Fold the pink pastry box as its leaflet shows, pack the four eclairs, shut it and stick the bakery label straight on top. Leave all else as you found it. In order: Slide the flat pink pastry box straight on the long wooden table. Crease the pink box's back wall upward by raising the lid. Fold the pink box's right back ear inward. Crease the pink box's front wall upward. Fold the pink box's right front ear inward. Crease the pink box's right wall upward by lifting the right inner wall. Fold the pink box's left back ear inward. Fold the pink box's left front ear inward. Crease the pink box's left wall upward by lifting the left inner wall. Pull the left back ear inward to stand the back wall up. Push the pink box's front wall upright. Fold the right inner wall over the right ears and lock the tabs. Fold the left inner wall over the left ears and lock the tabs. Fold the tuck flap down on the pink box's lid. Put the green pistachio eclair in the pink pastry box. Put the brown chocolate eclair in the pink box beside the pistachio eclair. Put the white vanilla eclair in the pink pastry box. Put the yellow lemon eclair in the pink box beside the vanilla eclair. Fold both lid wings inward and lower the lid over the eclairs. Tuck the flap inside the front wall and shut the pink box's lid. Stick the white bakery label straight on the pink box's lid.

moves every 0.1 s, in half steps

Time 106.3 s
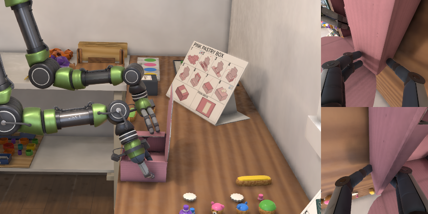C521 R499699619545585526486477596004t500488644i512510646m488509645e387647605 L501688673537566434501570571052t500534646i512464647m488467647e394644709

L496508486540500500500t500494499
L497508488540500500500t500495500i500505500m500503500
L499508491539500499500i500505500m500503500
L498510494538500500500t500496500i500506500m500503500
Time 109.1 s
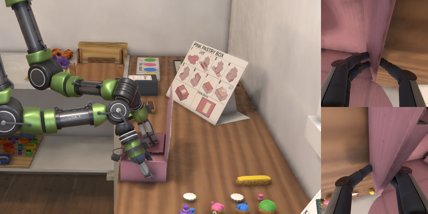C521 R499699619545585526486477596004t500488644i512510646m488509645e387646605 L500695673546588491502508600015t500516644i512482645m488485645e396643699

L483534504513498468500i500510497m500509497
L486538504512494464500
L486542504511494462500i500508498
L491538504510492460500
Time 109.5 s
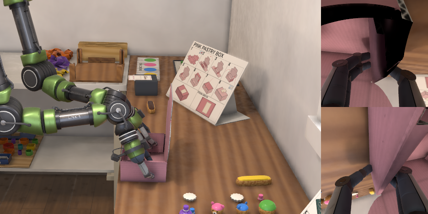C521 R499699619545585526486477596004t500488644i512510646m488509645e387646605 L499698673563578499500501600011t500514643i512485644m488487644e390644700

L491534504510492460500
L492526503508492461500t500492497i500507498m500508497
L492520505506494465500
L493520507504496469500t500490496i500506499m500506498
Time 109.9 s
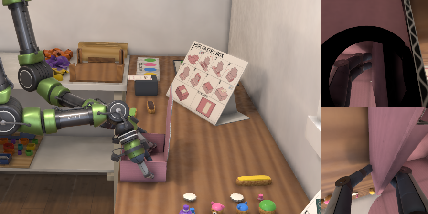C521 R499699618545585526486477596004t500488644i512510646m488509645e387646605 L499700673576565505496497600008t500513643i512488643m488489644e388645700

L492524510503498467500m500505499
Rt500516493m500478487 L492526510501500468500t500489496m500504499
L492526510499502469500m500504499
L493526512499504472500m500504499
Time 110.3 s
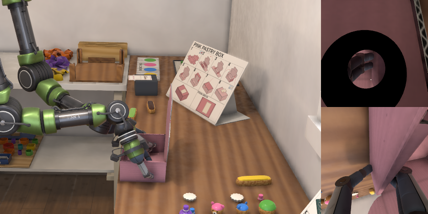C521 R499699618545585527486477596004t500489644i512510646m488509645e387646605 L499700673580559509492495600006t500514644i512491643m488491644e388645699

hold
Lt500488495
hold
L494526513499506477500
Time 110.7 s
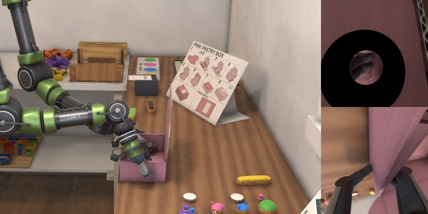C521 R499699618545585526486477596004t500489644i512510646m488509645e387646605 L499700673581558509492496600006t500514644i512491643m488492644e388645699

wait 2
R502502503498502501500
R502502503497504502500 L494518513501506483500t500494498i500501500m500502499
R502502503493508504500 L495510510501506490500t500501500i500499500m500499500
R503502505489508505500 L496502509501506494500t500502500i500498500m500498500
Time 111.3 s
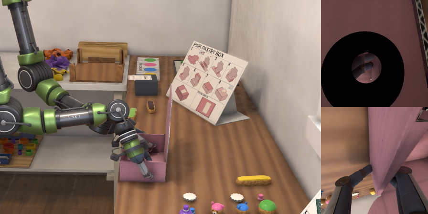C521 R499699618545586524488479597004t500489644i512510646m488509644e387646605 L498700673580559509492495600007t500515644i512491643m488491644e388645699

R502500506485510507500 L495492508498506497500t500503500i500497500m500497500
R500500504484510505500 L497486507498506497500t500503500i500496500m500496500
R499500503484510501500 L496478505496504498500t500509500i500489501m500488501
R499500503485508495500 L491456504493504497500t500518501i500480503m500479502
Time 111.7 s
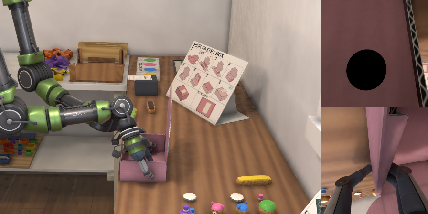C521 R499699619543589515493486599004t500488644i512510646m488509644e390646606 L498699674579560508494495600016t500519644i512486643m488487644e387645700

R497502502487506491500 L484434501490502499500t500524501i500474503m500475502
R496502500491504487500 L481416500486502500500t500518501i500478502m500478501
R494502502495502482500 L478410500483502499500
L478408500483502499500t500504500i500493500
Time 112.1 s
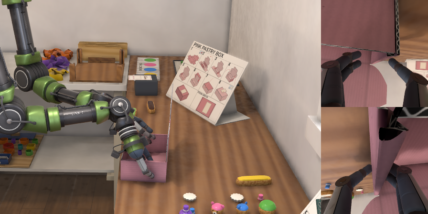C521 R499699619549587509495492600004t500488644i512510646m488508644e388646607 L496688674579561503495502600063t500541646i512461647m488461646e382646704

R496502500500500488500 L480410499483500499500m500497500
R498502501501498490500 L489422498476492496500
R500502500501494487500t500511496i500498500m500485493 L498440494468484494500
R503502501501494483500t500512495i500496499m500484493 L507452493462478493500
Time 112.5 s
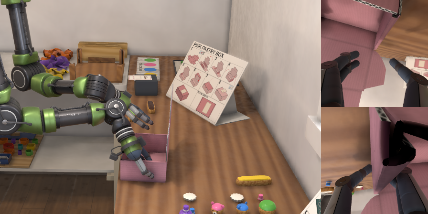C521 R499700619554583509494493600004t500488644i512510646m488508644e385647606 L494675673580560498492515599067t500543646i512459647m488459646e380647706

R506502501500496481500t500514494i500494498m500483492 L511458491460476493500
R508502502500498481500t500516492i500491496m500481490 L509460492460476493500
R510502501501500480500t500516493 L509460492458476494500
R508502502501500480500i500491497m500480490 L511460491457476492500
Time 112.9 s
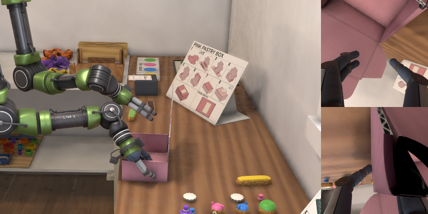C521 R501700619562578510492493599003t500489644i512510646m488509644e382647605 L496668672583556495480536591067t500543646i512459647m488459646e382646704

R506504501501500480500t500514494i500494498m500482491 L511460491457474492500
R501508502t500515494i500493498m500481490 L511460491460474493500
R500516500t500516493i500492497m500480489 L508460490460474493500
R498522501500500496500 L510460489460476493500
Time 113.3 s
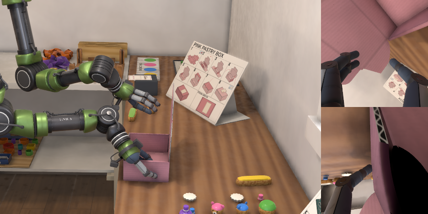C521 R501700619568572511491494599003t500489644i512510646m488509645e380647604 L498662670586551495470557577067t500543646i512459647m488459646e384646703

R498528501 L511460491458476494500
R498534501 L513462491458476494500
R497540499t500518491i500487494m500487495 L513462491458474494500
L513462491460474493500
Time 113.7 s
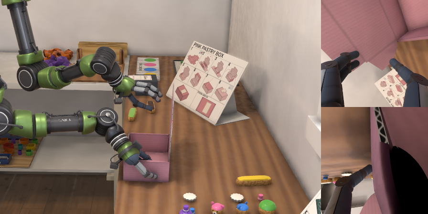C521 R501701619570570510491494599003t500489644i512510646m488509644e380647604 L499655668588547496464574557067t500543646i512459647m488459646e387645702

L512462490460474493500
L514460489459476491500
R498530501 L514460489457476492500
L515462490457476492500
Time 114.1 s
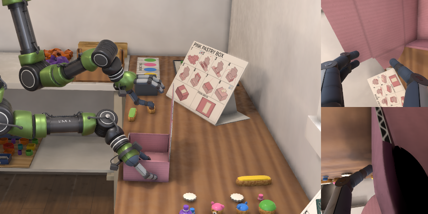C521 R502702619571570511491494599003t500490643i512511645m488510645e380647604 L501649667591542498461586533067t500543646i512459647m488459646e389645701

L513460491458476494500
L513462491460476493500
L513464491462476493500
L510474494471482495500
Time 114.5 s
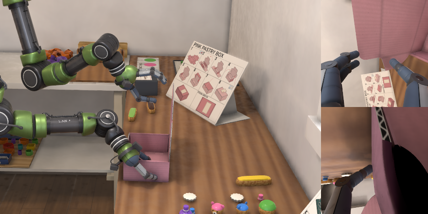C521 R502702619571570511491494599003t500490643i512511645m488510645e380647604 L503642665592538502462592507067t500543646i512459647m488459646e391644700

hold
hold
L504500500
hold
hold
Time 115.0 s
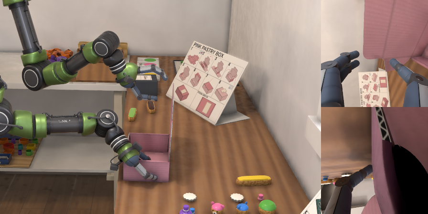C521 R502702619571570511491494599003t500490643i512511645m488510645e380647604 L503640665593537503463593498067t500543646i512459647m488459646e392644700

hold
hold
L506504501
L507504503
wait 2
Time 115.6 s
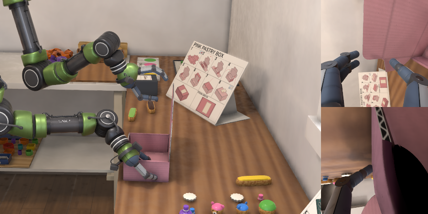C521 R502702619571570511491494599003t500490643i512511645m488510645e380647604 L504641665593537503463593499067t500543646i512459647m488459646e392644700

hold
L526502500500504507500
L549504499500506514500
L568504499500508519500
L573508499501508521500
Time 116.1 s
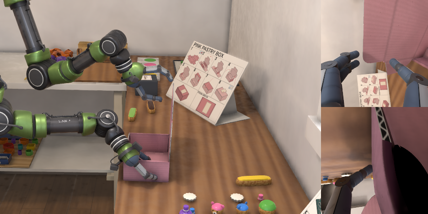C521 R502702619571570511491494599003t500490643i512511645m488510645e380647604 L509641665591542501458591499067t500543646i512459647m488459646e398642698

L556516498499506517500
L535524499499504513500
L517532501499502510500
L508534502500500504500
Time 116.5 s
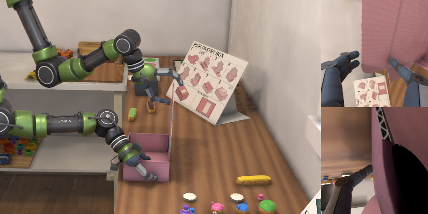C521 R502702619570570511491494599003t500490643i512511645m488510645e380647604 L516644664587550498450587501067t500543646i512459647m488459646e406639696

L504532502500500488500
L498528501501500471500
L488522500499500458500
L481512500499500451500
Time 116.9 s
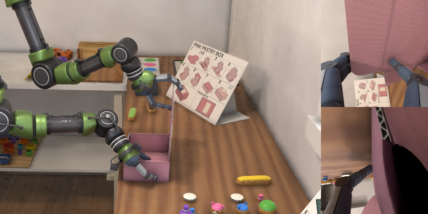C521 R502702619571570511491494599003t500490643i512511645m488510645e380647604 L516649664592540498460592501067t500543646i512459647m488459646e400642699

L478508500500500448500
L481510500500500448500
L484512501499500446500
L486516500499500446500
